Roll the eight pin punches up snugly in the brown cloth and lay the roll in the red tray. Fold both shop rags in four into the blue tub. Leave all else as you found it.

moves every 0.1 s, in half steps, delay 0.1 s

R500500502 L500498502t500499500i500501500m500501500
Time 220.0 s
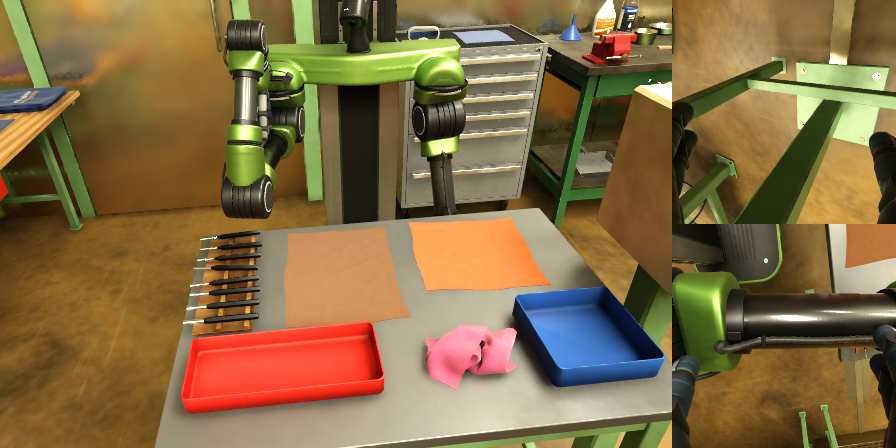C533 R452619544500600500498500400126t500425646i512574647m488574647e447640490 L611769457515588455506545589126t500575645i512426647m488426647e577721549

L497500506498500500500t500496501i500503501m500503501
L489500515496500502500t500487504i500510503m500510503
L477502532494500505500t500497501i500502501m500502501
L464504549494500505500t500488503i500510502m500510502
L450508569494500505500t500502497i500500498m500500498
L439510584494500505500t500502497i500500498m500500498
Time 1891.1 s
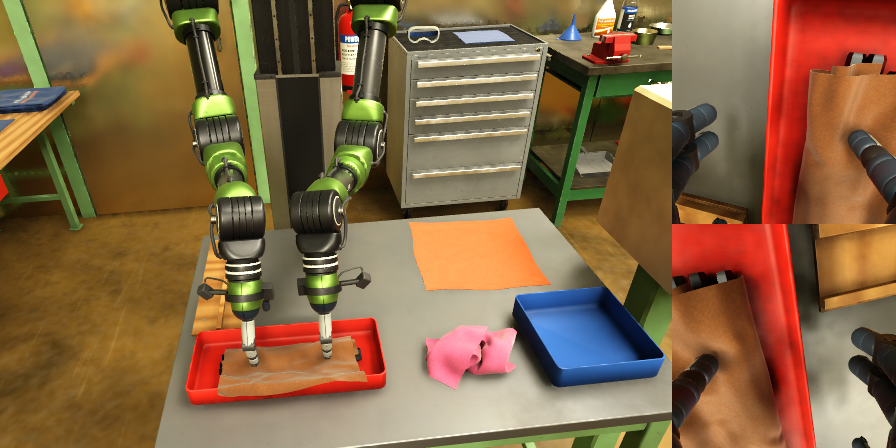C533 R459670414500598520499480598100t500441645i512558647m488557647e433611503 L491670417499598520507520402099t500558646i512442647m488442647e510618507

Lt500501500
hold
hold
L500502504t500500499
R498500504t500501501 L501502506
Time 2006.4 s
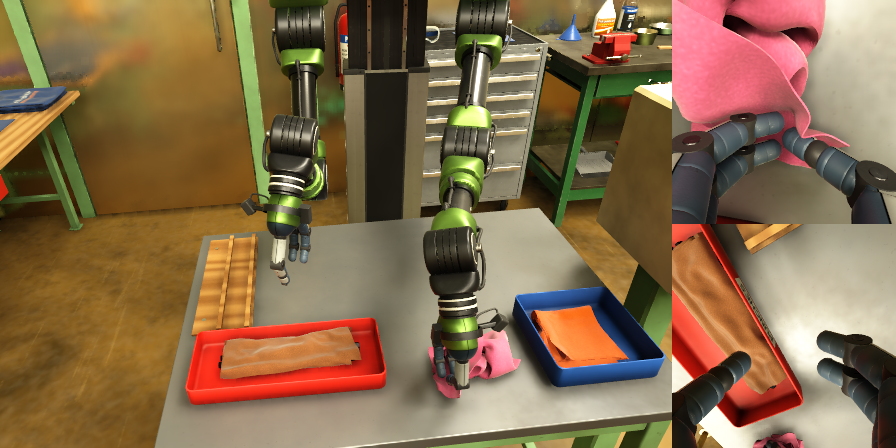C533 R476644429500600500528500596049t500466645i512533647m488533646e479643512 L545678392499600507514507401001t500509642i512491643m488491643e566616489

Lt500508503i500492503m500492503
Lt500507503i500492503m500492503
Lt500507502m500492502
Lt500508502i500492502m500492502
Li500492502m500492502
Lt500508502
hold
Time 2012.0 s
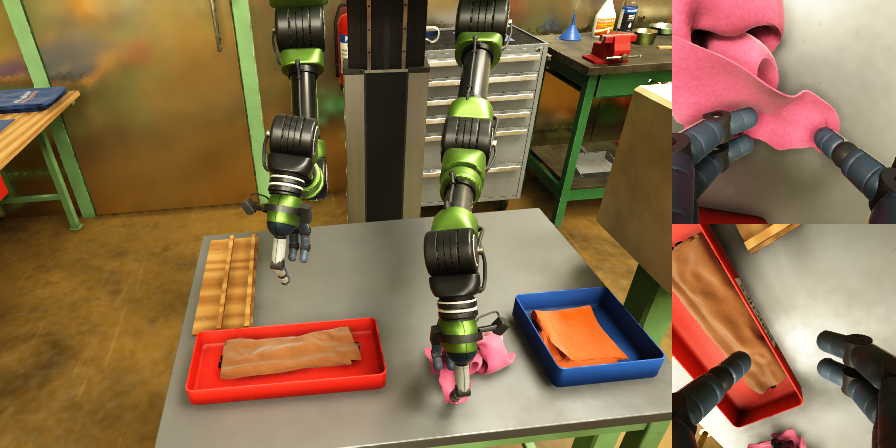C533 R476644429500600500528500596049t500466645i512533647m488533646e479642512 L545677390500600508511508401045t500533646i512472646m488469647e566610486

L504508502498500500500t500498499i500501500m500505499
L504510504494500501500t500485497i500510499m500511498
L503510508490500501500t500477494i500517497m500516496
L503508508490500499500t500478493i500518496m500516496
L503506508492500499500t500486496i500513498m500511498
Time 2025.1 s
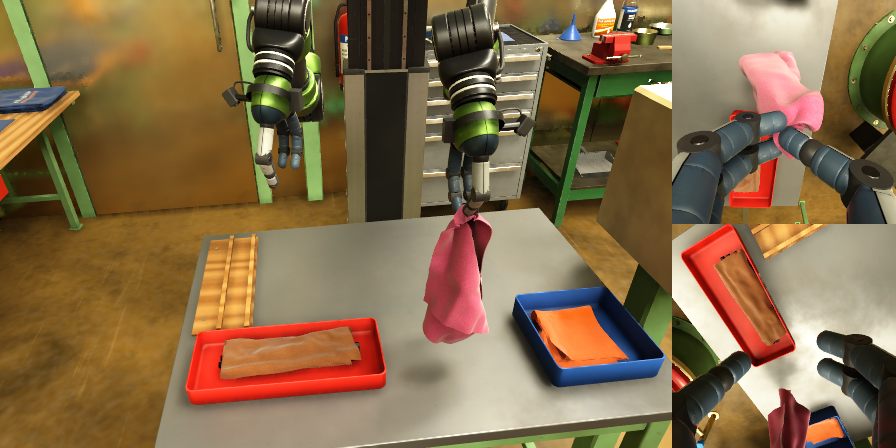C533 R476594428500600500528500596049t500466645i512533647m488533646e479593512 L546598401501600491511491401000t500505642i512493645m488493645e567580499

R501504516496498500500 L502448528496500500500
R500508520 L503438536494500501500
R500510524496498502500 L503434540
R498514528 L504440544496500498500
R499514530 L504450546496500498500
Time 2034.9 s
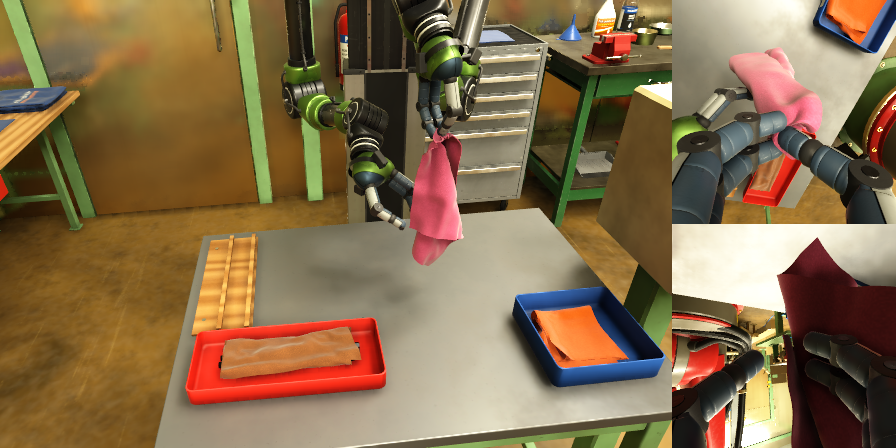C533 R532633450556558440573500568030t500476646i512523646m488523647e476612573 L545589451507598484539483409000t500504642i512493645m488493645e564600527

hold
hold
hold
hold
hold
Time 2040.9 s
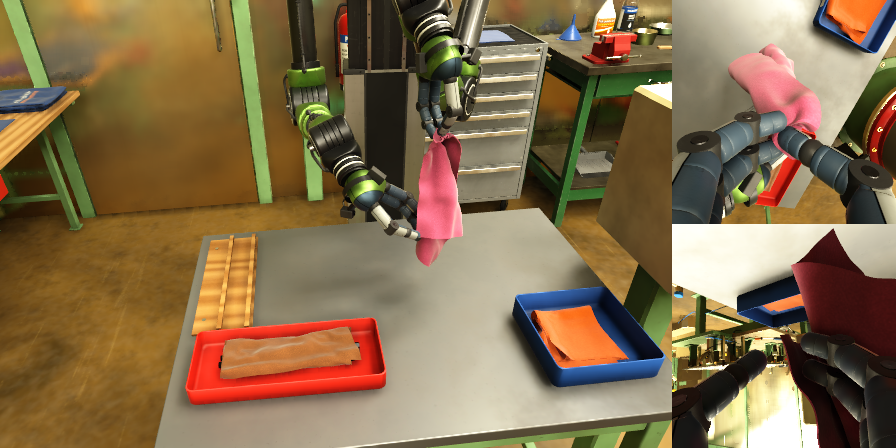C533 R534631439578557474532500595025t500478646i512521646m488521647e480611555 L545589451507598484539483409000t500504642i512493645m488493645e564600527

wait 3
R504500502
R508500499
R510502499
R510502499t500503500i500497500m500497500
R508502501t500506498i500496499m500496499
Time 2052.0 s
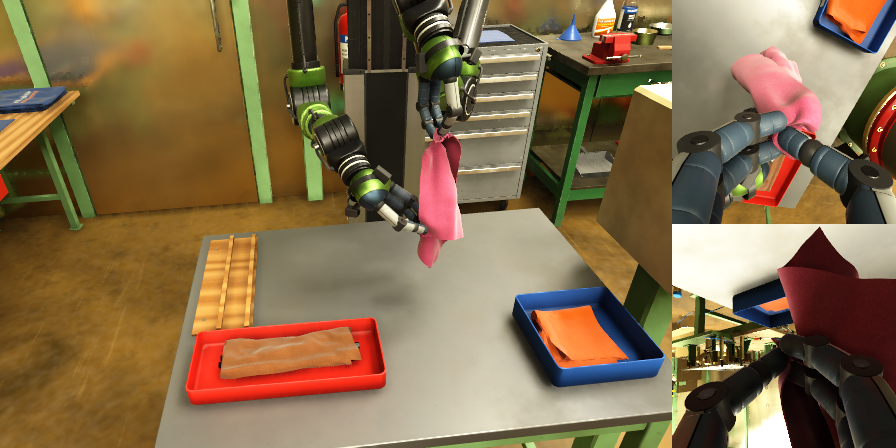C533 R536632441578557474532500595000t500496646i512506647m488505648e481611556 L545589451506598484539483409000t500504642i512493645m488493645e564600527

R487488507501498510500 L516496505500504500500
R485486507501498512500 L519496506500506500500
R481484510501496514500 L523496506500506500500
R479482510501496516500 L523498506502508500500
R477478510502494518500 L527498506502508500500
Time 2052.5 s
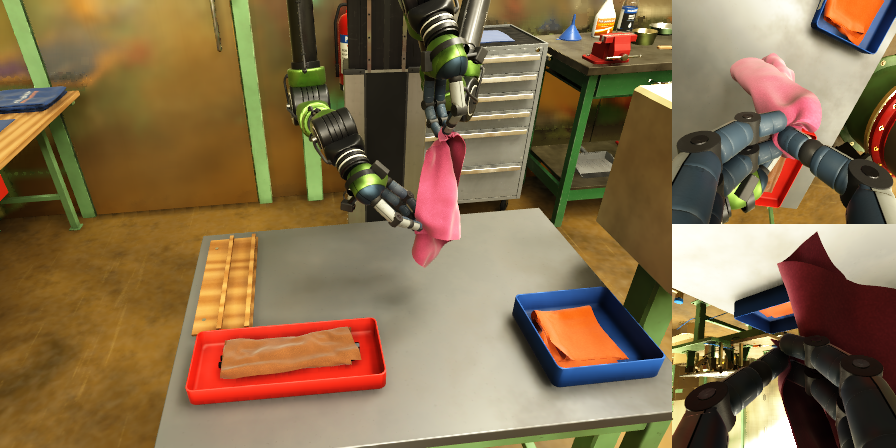C533 R534630442574562475531501595000t500496646i512506647m488505648e481611556 L547588452506598484536483408000t500504642i512493645m488493645e566601528

R477476512502494518500 L527500506502508500500
R477472512502494520500 L529500506500508500500
R475470514502494520500 L529502506500510500500
R475466516502494522500 L529504506500510500500
R475464516502494522500 L529506508500512500500
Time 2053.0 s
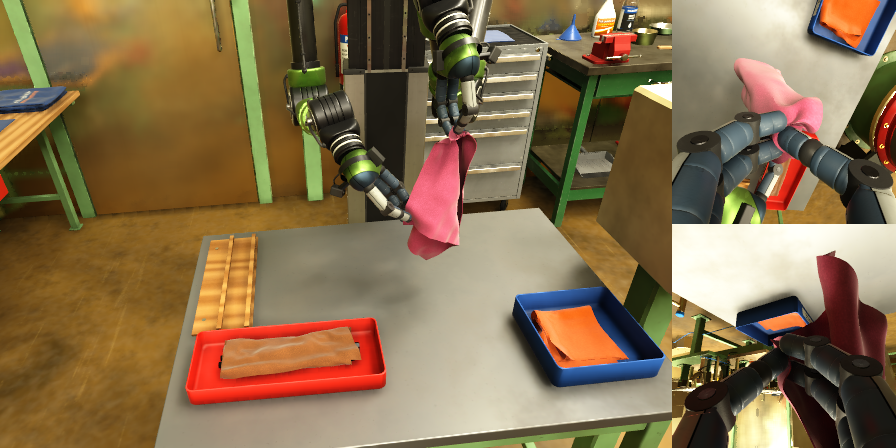C533 R529626444567571478527504596000t500496646i512505647m488505648e481611554 L552589452505599484531484406000t500504642i512493645m488493645e569602528

R477462516502494524500 L527508506500510500500
R477460516502494524500 L527510506502510500500
R479458518502494524500 L524512504502510500500
R481456518504494524500 L524512504502512502500
R483456518504494524500 L520514504500512502500
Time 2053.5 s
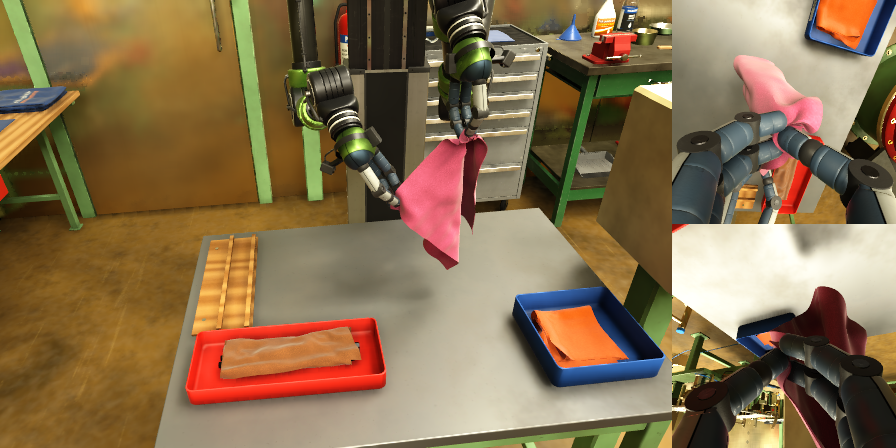C533 R524619447556581482522507597000t500496646i512505647m488505648e481610551 L558591453504599485524484404000t500504642i512493645m488493645e573604531

R485454517504494522500 L518514504500512502500
R486456519502494522500 L516516503500510500500
R487456517502494522500 L514516503500510500500
R491456517502494522500 L512516503500510500500
R493458517502494520500 L510516503500510500500
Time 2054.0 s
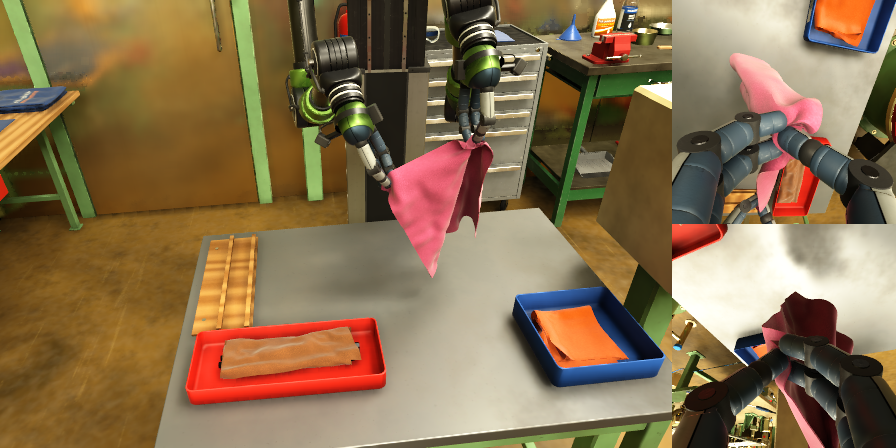C533 R520610450543589485517508598000t500496646i512505647m488505648e483609546 L561594453502599485517485403000t500504642i512493645m488493645e576605533

R495458516502496518500 L508514503502508500500
R497462516504496518500 L506514503502508500500
R499464514503496516500 L504512502500508500500
R499468512503496516500 L502512502500508500500
R499474510501496514500 L500510502
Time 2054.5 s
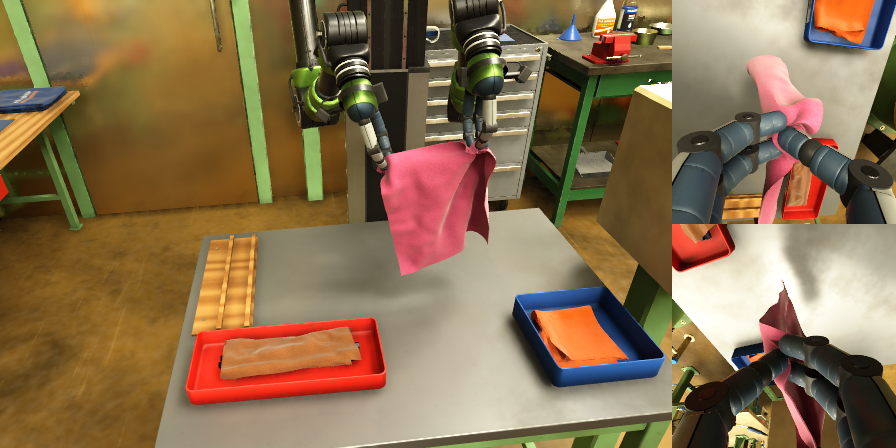C533 R519603453532594488513508599000t500496646i512505647m488505648e486607541 L563597453501599486510486402000t500504642i512494645m488493645e578606536

R501476510501496512500 L500508504500504500500
L500506504
R501490506 L500502504500502500500
L500500502
hold
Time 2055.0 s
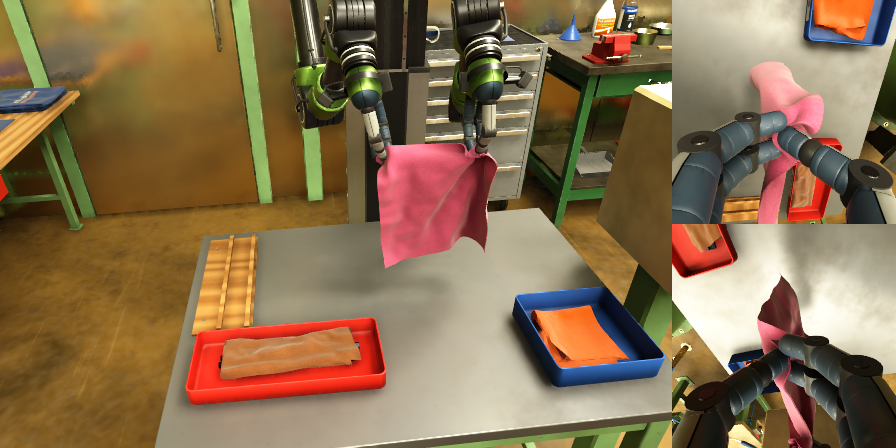C533 R519599454525596489510508599000t500496646i512505647m488505648e488606538 L563599453501599486508486401000t500504642i512494645m488493645e579607537

hold
hold
hold
hold
hold
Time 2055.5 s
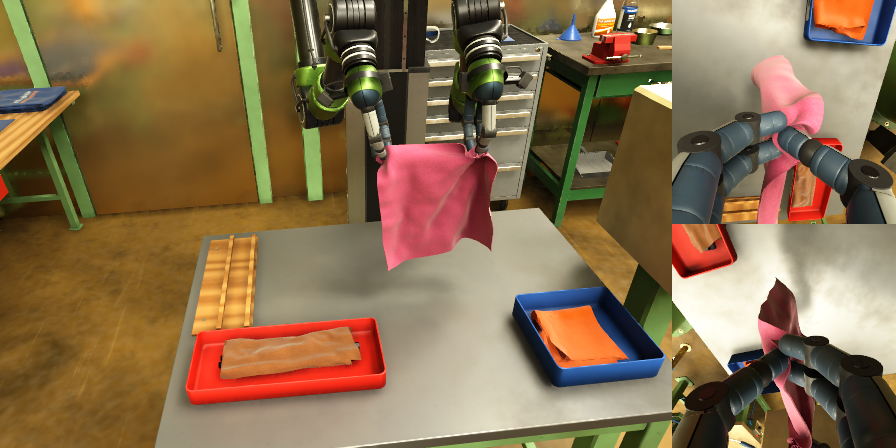C533 R519599454525596489510508599000t500496646i512505647m488505648e488606537 L563599453501599486507486401000t500504642i512494645m488493645e579607537

hold
hold
hold
hold
hold
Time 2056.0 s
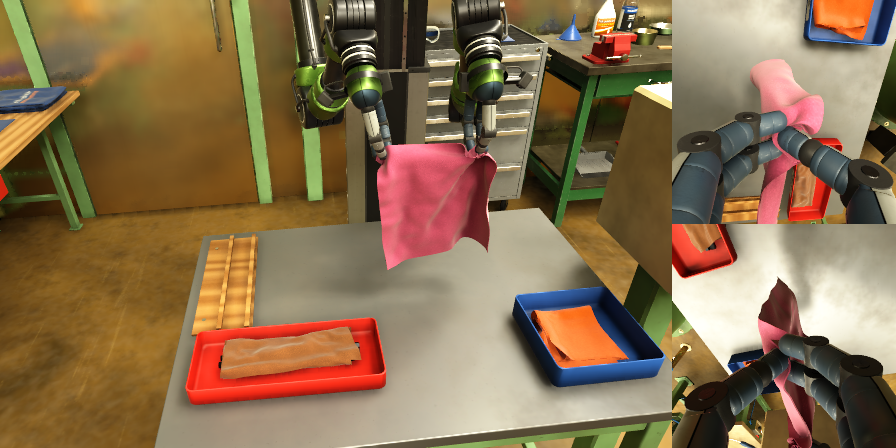C533 R519599454525596489510508599000t500496646i512505647m488505648e488606537 L563599453501599486507486401000t500504642i512494645m488493645e579607537

hold
hold
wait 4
R500502496 L500502496
R499508488498500502500 L499508488502502500500
R498518474498500504500 L498518474
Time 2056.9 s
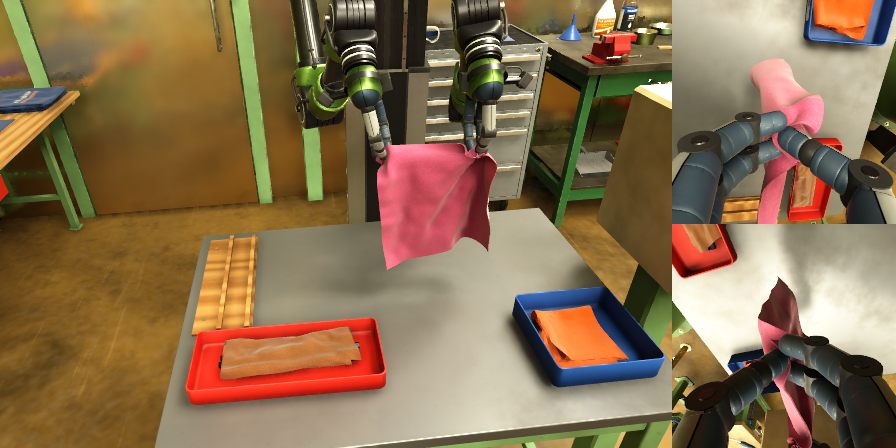C533 R519599454525596489510508599000t500496646i512505647m488505648e488606537 L563599453501599486507486401000t500504642i512494645m488493645e579607537

R495528464499500506500 L497528464504502500500
R494536456 L498536456
R494540452498502504500 L498540452502502500500
R494542456498502504500 L498542456502502502500
R495542462496502504500 L497542462
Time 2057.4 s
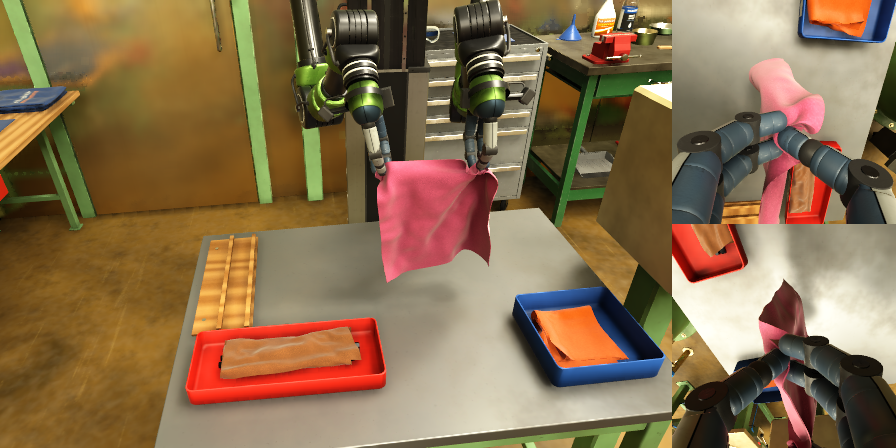C533 R518605447522597489510509599000t500496646i512505647m488505648e488605536 L563605446501599488506488401000t500504642i512494645m488493645e579606534

R496540472497500506500 L496542472
R496540482 L496540482498500500500
R497540488496500504500 L497540488496500498500
R497540490496500504500 L497540490
R497540492494502505500 L497540492494500499500
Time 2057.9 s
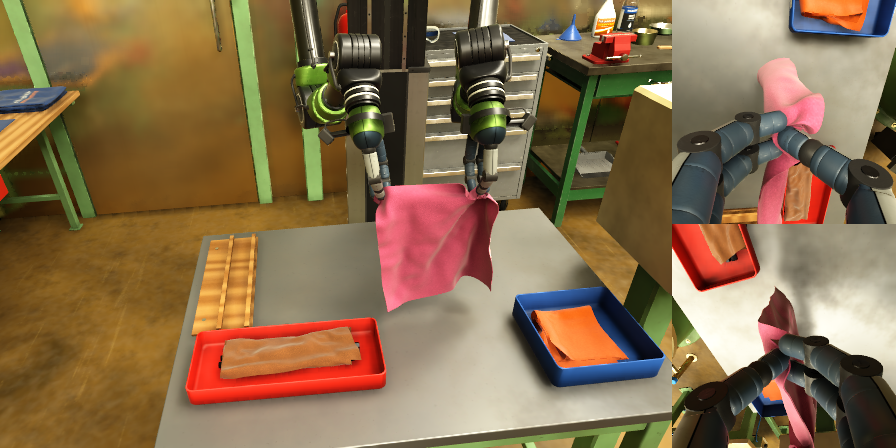C533 R517613441519597487510511599000t500496646i512505646m488505648e488605536 L562613440500599489506489401000t500504642i512494645m488493645e579606534

R498538496494502505500 L498538496
R500536504494502505500 L500536504496500500500
R501532512496500504500 L501532514496500500500
R500530524496500504500 L500530524494500501500
R501528534496500504500 L501528534
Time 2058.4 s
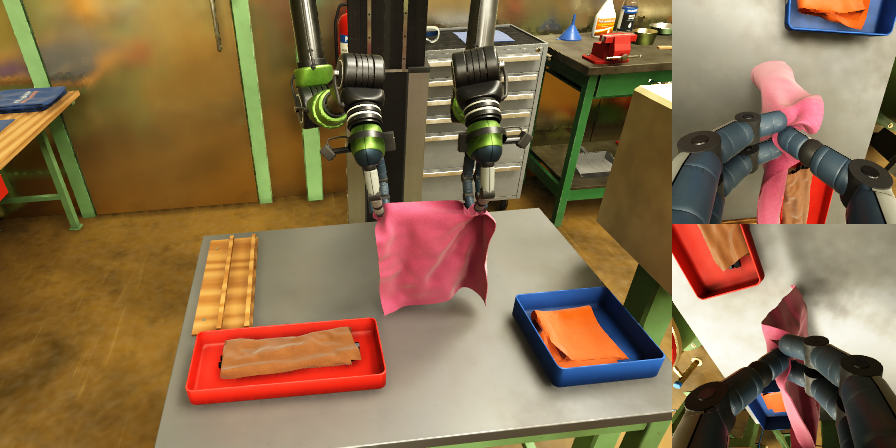C533 R517621440516597484511514598000t500496646i512505646m488505648e487607540 L562621439501599486506486401000t500504642i512494645m488493645e580608539

R502526542494500505500 L499526540494500501500
R502528546494500505500 L502528544
R502530546494502505500 L502530546494500499500
R502534546494502505500 L502532546
R502536548495502506500 L502536548494500499500
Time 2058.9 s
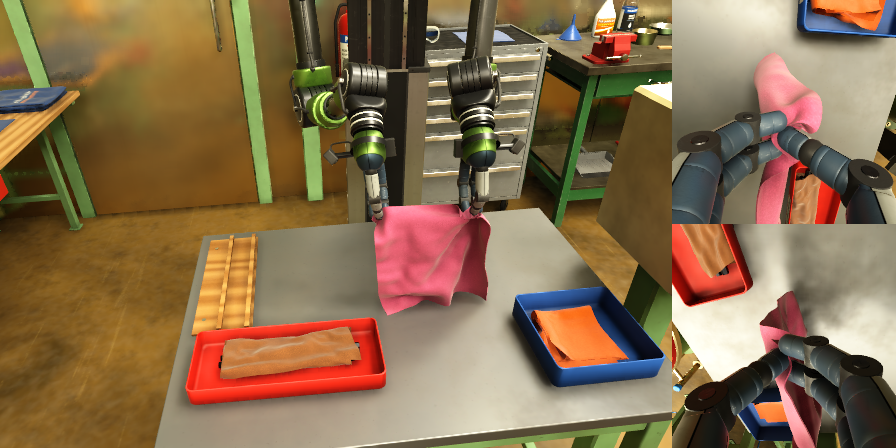C533 R517627447513597481510518598000t500496646i512505646m488505648e485610549 L562627446501598483506483402000t500504642i512494645m488493645e582610549

R500540550 L500538550494500501500
R501540554495500506500 L501542554494500501500
R503542554494500505500 L501542556494500501500
R501542554494500505500 L503542556494500499500
R503542552494500505500 L503542554494500499500
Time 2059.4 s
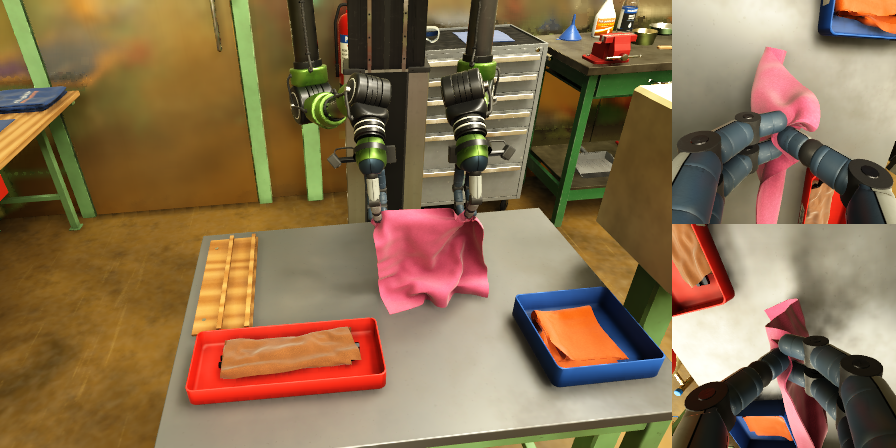C533 R518635456509597478510522597000t500496646i512505646m488505648e482612561 L562635455501598479506479402000t500504642i512494645m488493645e586612562

R501542552494500505500 L500542550494500499500
R502542550494500505500 L502542548494500501500
R500542548 L502542548494500501500
R502540546496500502500 L502542548
R502540546494500503500 L500540546494500501500
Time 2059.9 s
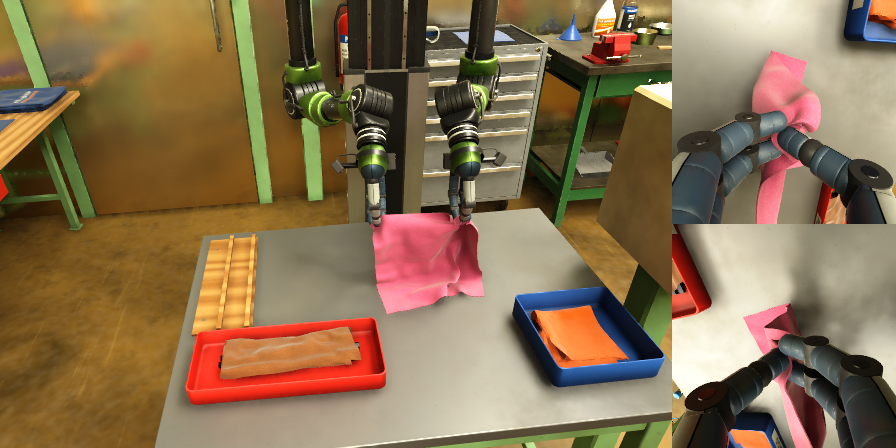C533 R518643466506596474510525596000t500496646i512505646m488505648e477612572 L562643465501597475506475403000t500504642i512494645m488493645e591612575

R502540546494500503500 L502540546
R500542546494500503500 L500540546494500501500
R502542546496500502500 L502542546
R500542546496502502500 L502542546494500499500
R502542546496502504500 L502542546
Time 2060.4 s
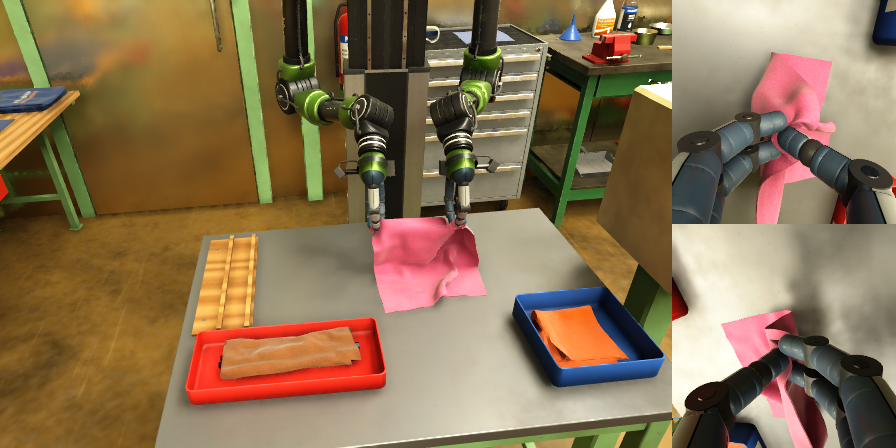C533 R518651475504596471509529595000t500496646i512505646m488505648e471612580 L562651474501596471506471404000t500504642i512494645m488493645e596610585

R500542548494500505500 L500542548494502499500
R502544550496500504500 L502546548
R502546550496500504500 L502548550496500500500
R502548550496500504500 L502548550
R500548550496500504500 L501548552496500500500
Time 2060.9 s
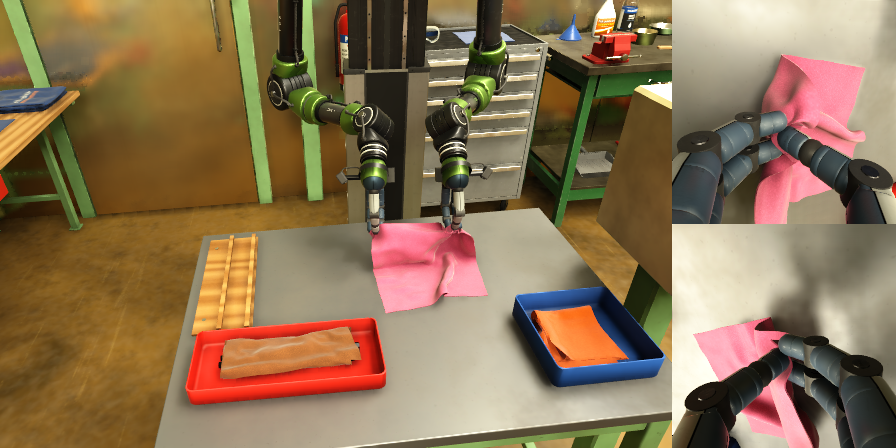C533 R519660484501595468509532594000t500496646i512505646m488505648e465610585 L563660483502595468505468405000t500504642i512494645m488493645e602608593

R500546550498500504500 L500546550
R502542548498500504500 L500540548
R502536546498500504500 L502536546498500500500
R502532544498500504500 L502530544
R500526542 L502526542
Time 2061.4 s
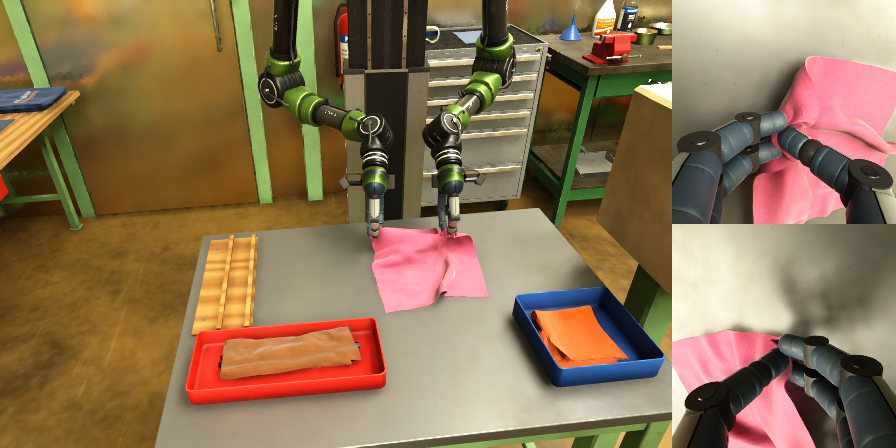C533 R519669494498594466508534594000t500496646i512505646m488505648e459609587 L563669493502594467505467406000t500504642i512494645m488493645e609605598

R500524542 L502524542
R500520542 L501522540
R501518538 L501518538
R501516534 L501514534
R500512528 L500512528
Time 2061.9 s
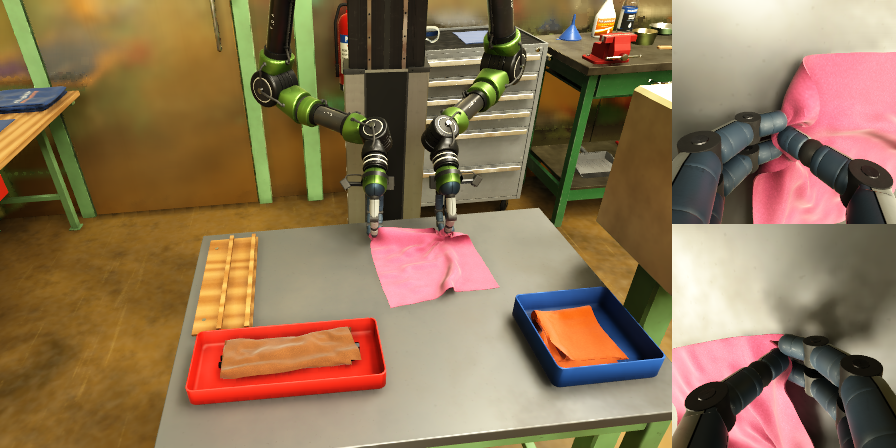C533 R519674502497594466508535594000t500496646i512505646m488505648e454608587 L563674501502594466505466406000t500504642i512494645m488493645e615603599

R502508520 L502508520
R501504512 L499506512
R501502506
hold
hold
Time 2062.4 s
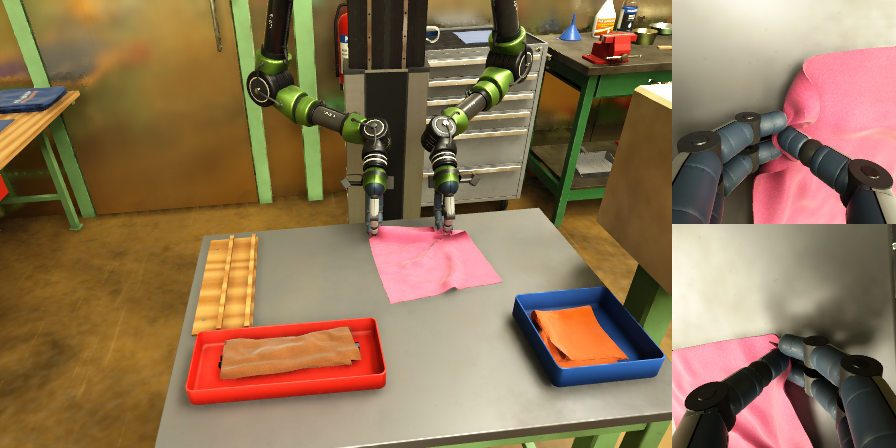C533 R519676506497594466508534594000t500496646i512505646m488505648e452607586 L563676505502594466505466406000t500504642i512494645m488493645e618602599

hold
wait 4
L500500500502500500500t500488494i500511495m500512495
L500498502506500499500t500497499i500504498m500504498
L500496504510500501500t500512503i500491501m500491501
L503496506512500501500t500512504i500492502m500492502
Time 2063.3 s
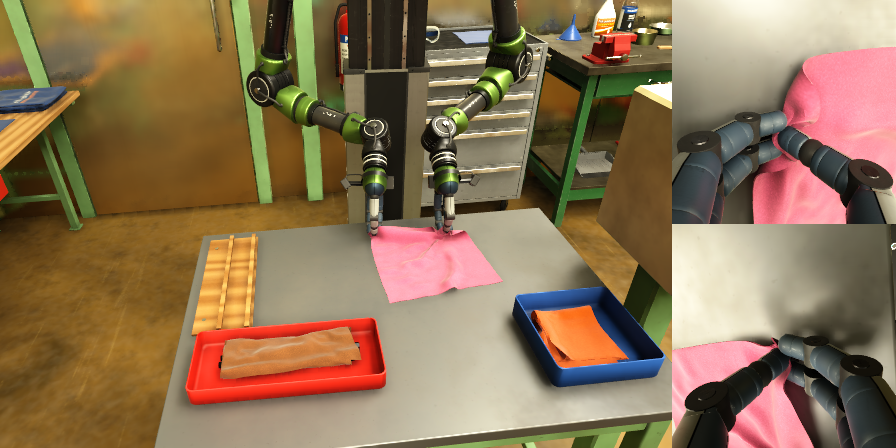C533 R519676506497594466508534594000t500496646i512505646m488505648e452607587 L563676505502594467505467406000t500504642i512493645m488493645e618602599

L505494508514500501500t500521504i500484502m500484502
L505494510516500501500t500508502i500494501m500494501
L507492511516500501500t500509500i500490500m500491500
L507490511516500501500t500502500i500497500m500497500
L507488511516500501500t500507500i500492500m500492500
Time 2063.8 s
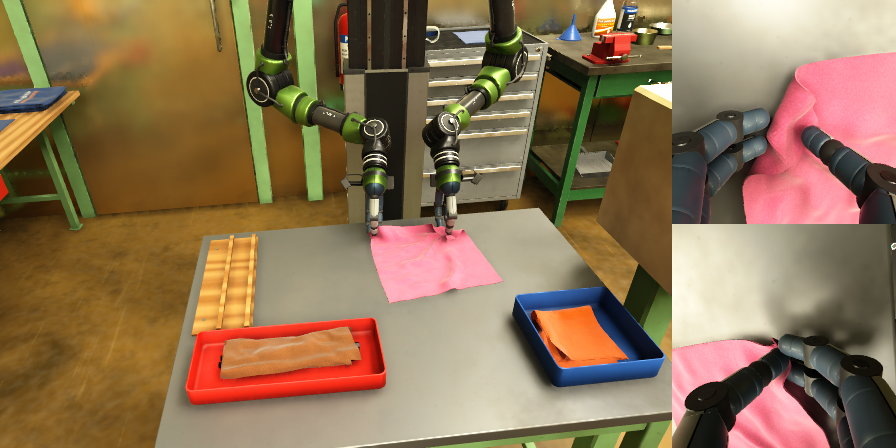C533 R519676506497594466508534594000t500496646i512505646m488505648e452607587 L564675506501597476505476403026t500522646i512480647m488480647e616602601

L507486511518500500500t500505500
L507478509518500500500
L507468507518500502500
L506458505516500501500
L506454503516500501500
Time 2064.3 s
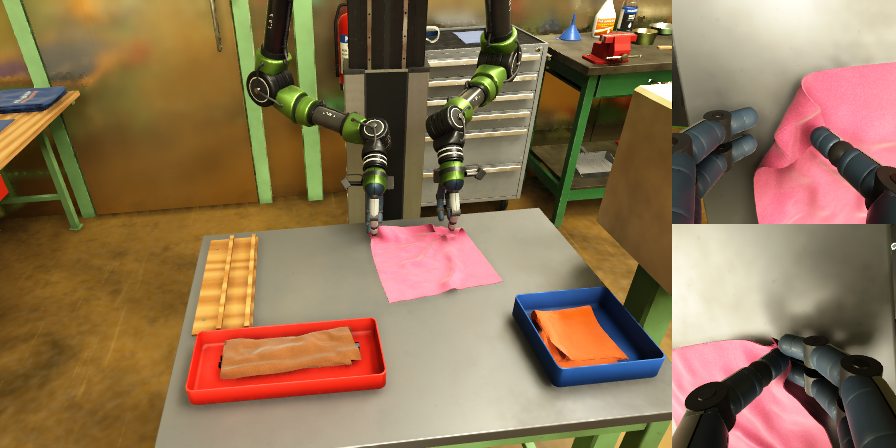C533 R519676506497594466508534594000t500496646i512505646m488505648e452607587 L566672509501599488506488401040t500529646i512472647m488472647e612602603

L506456501516500501500
L504464502516500501500
L502478502512500501500
hold
hold
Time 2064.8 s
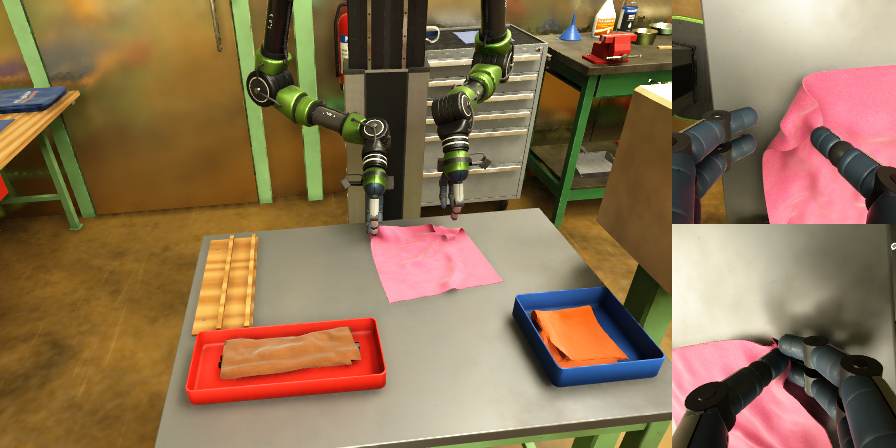C533 R519676506497594466508534594000t500496646i512505646m488505648e452607587 L567664509500600499506499400040t500529646i512472647m488472647e608603603

L500498500
hold
hold
R500500502502500500500t500521487i500484492m500482490
R498500502504500500500t500512493i500490496m500489494 L502498500t500501500
R498498504506500499500t500493498i500506499m500506498
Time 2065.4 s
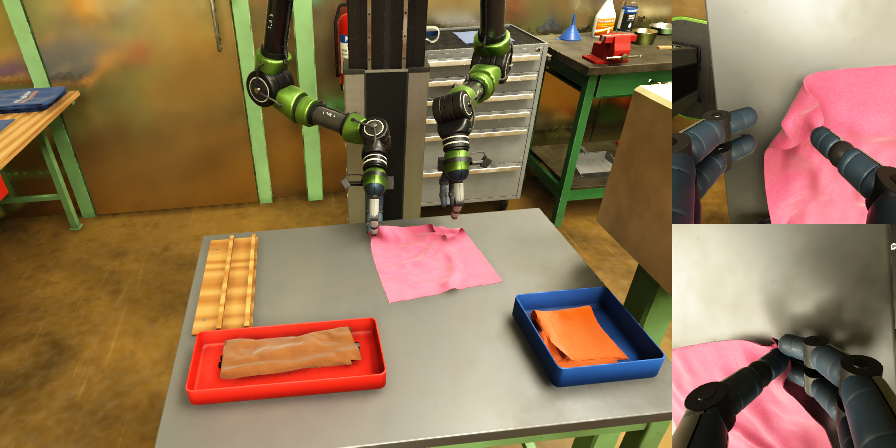C533 R519676506497594466508534594000t500496646i512505646m488505648e452607587 L567663509500600500506500400040t500529646i512472647m488472647e607603603

R499496506506500499500t500496500i500503500m500502499 L502498500500498500500
R499496508508500499500t500487500i500512500m500511499 L502496500
R497494510510498499500t500492501i500507501m500506501 L502496498i500499500
R497494512512498499500t500488500i500512500m500512500 L502496496500498500500
R497492512512498499500t500496500i500504500m500505500 L502496496t500501500i500499500m500499500
